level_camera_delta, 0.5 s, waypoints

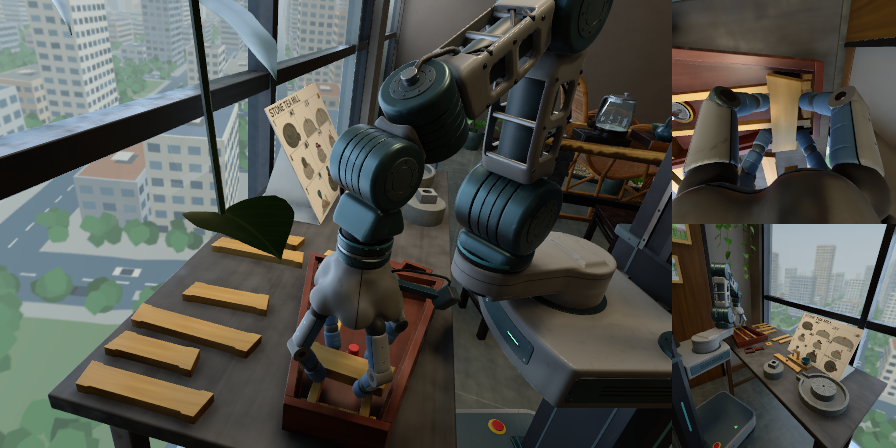R 53 396 388, 0 100 0, -90 0 -44, 57, tips 0 -37 157, 39 0 157, 0 39 157, -37 0 157. Base. Camera 482, 5 46 89, 100 -10 0

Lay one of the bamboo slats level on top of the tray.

R500517498500500500485t500507498i488500497m501489497r511500497 B500500500
